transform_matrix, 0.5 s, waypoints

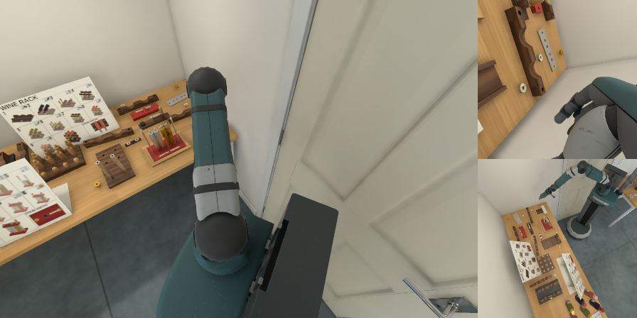R 434 -620 181, -20 -48 -86, 91 -41 2, 36, tips 15 12 124, 15 82 125, 6 43 74. Base. Head -65 55. Camera -30 107 940, 24 -52 -82, -91 -42 0
matrix: 0.359 0.913 -0.196 0.434 0.779 -0.408 -0.475 -0.620 -0.514 0.018 -0.858 0.181; gripper: 0.036; thumb: 0.015 0.012 0.124; index: 0.015 0.082 0.125; middle: 0.006 0.043 0.074
base: 0.000 0.000 0.000
head: -1.141 0.956

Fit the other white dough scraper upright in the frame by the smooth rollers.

matrix: 0.361 0.911 -0.199 0.433 0.775 -0.412 -0.479 -0.628 -0.518 0.018 -0.855 0.063; middle: 0.006 0.043 0.073
base: 0.000 0.000 -0.001
